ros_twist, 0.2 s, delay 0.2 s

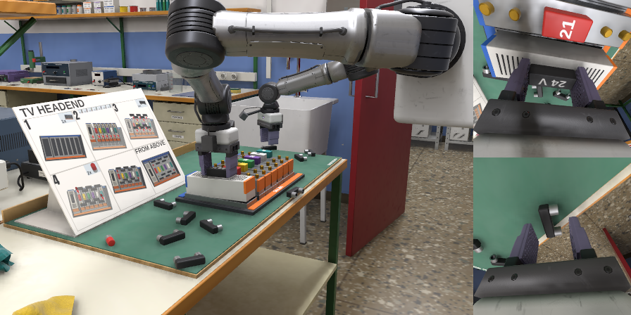R 618 -447 48, 0 0 -100, 80 -59 0, 47. L 490 140 99, -5 0 -100, -100 0 5, 60. Base. Camera -74 1098 417, 46 -85 -25, -88 -47 -1

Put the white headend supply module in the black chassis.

right_twist: {linear: {x: 0.003, y: 0.004, z: -0.029}, angular: {x: 0.00, y: 0.00, z: 0.00}}
right_gripper: {position: 0.039}
left_twist: {linear: {x: -0.011, y: 0.002, z: -0.045}, angular: {x: -0.01, y: -0.08, z: 0.01}}
left_gripper: {position: 0.049}
cmd_vel: {linear: {x: 0.000, y: 0.000}, angular: {z: 0.00}}
